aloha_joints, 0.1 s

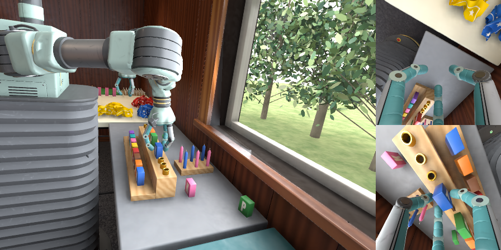R joints 99 42 -110 121 -122 89 118, 432 -185 117, 7 -2 -100, -44 90 -5, 33, tips 0 -19 147, 31 18 147, -17 10 147. L joints 104 78 -97 122 -122 116 63, 365 398 203, 0 0 -100, 54 84 0, 49, tips 0 33 146, 28 -17 147, -28 -17 147. Torso joints 331. Base. Camera 230 -884 427, 37 88 -29, 93 -36 11
[1.814, 1.368, -1.687, 2.133, -2.135, 2.017, 1.098, 0.35, 0.000, 0.033, 0.146, 0.028, -0.017, 0.147, -0.028, -0.017, 0.147, 1.728, 0.725, -1.926, 2.117, -2.132, 1.552, 2.055, 0.24, 0.000, -0.019, 0.147, 0.031, 0.018, 0.147, -0.017, 0.010, 0.147, 0.331, 0.000, 0.000, 0.000]

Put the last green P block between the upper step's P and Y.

[1.814, 1.369, -1.687, 2.134, -2.135, 2.017, 1.098, 0.35, 0.000, 0.033, 0.146, 0.028, -0.017, 0.147, -0.028, -0.017, 0.147, 1.772, 0.734, -1.911, 2.119, -2.091, 1.581, 2.023, 0.23, 0.000, -0.019, 0.146, 0.031, 0.018, 0.147, -0.017, 0.010, 0.147, 0.331, 0.000, 0.000, 0.000]
